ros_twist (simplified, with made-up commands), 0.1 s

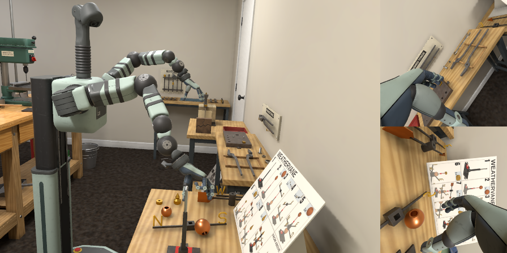R 578 -407 121, 11 -47 -88, 97 24 0, 74, tips 12 -4 105, 20 83 105, 5 82 106, -9 34 56. L 540 333 345, -1 0 -100, -98 17 1, 81, tips 13 10 103, 18 -89 104, 3 -89 105, -11 -90 102. Base. Camera 551 -1338 582, -1 97 -23, 100 2 5

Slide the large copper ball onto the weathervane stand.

right_twist: {linear: {x: 0.019, y: 0.042, z: -0.097}, angular: {x: -0.32, y: -0.05, z: 0.26}}
right_gripper: {position: 0.074}
right_thumb: {thumb_x: 0.000, thumb_y: 0.000, thumb_z: 0.000}
right_index: {index_x: 0.000, index_y: 0.000, index_z: 0.000}
right_middle: {middle_x: 0.000, middle_y: 0.000, middle_z: 0.000}
right_ring: {ring_x: 0.000, ring_y: 0.000, ring_z: 0.000}
left_twist: {linear: {x: 0.000, y: 0.000, z: 0.000}, angular: {x: 0.00, y: 0.00, z: 0.00}}
left_gripper: {position: 0.081}
left_thumb: {thumb_x: 0.000, thumb_y: 0.000, thumb_z: 0.000}
left_index: {index_x: 0.000, index_y: 0.000, index_z: 0.000}
left_middle: {middle_x: 0.000, middle_y: 0.000, middle_z: 0.000}
left_ring: {ring_x: 0.000, ring_y: 0.000, ring_z: 0.000}
cmd_vel: {linear: {x: 0.000, y: 0.000}, angular: {z: 0.00}}
